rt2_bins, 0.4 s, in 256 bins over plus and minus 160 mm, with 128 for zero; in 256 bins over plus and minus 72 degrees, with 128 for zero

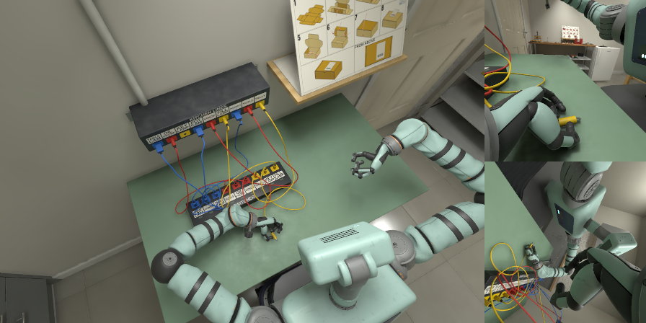R 417 -249 1077, 55 66 -50, -77 64 0, 13, tips 15 22 90, 14 58 91, 5 37 63. L 355 38 813, -73 -16 -67, -21 98 0, 13, tips 14 -22 91, 14 -57 92, 5 -37 63. Base. Camera 228 210 1806, 43 -17 -88, -43 -90 -3

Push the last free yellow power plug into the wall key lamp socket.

0 128 128 128 128 128 128 214 128 128 128 128 128 128 128 128 128 127 128 125 128 128 128 216 128 128 128 128 128 128 128 129 128 128 128 128
